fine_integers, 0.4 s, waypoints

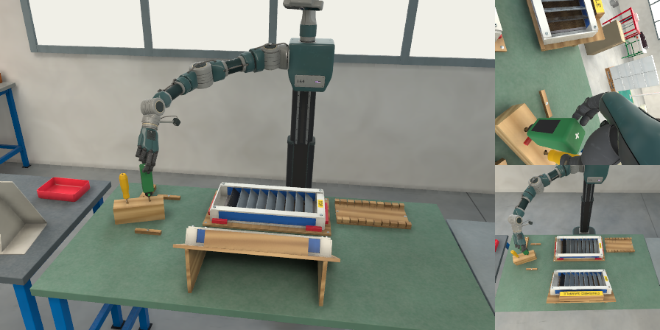R 642 -588 225, 10 -37 -92, 88 46 -9, 52, tips 16 13 124, 23 81 126, 6 80 125, -10 40 66, -22 39 59. Base. Camera 2033 -22 926, -89 -11 -43, -13 99 0
64245,-58814,22505,14452,24373,-3973,5217,1560,1320,12427,2324,8057,12578,591,8017,12491,-968,3989,6596,-2163,3864,5949,0,0,0

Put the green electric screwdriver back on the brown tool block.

62209,-58767,29767,14458,24400,-3976,5186,1608,1353,12428,2326,8037,12577,592,8025,12490,-971,4002,6547,-2146,3865,5952,5,-4,-4
